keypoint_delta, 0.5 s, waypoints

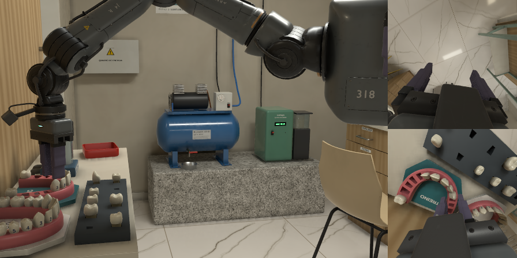R -319 253 889, 0 100 0, 79 0 -62, 28. L 345 14 606, 0 100 0, -91 0 41, 94. Base. Camera 333, 0 17 99, 100 0 0

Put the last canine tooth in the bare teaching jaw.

R553504575487500471516500528 L500500500 B500500500
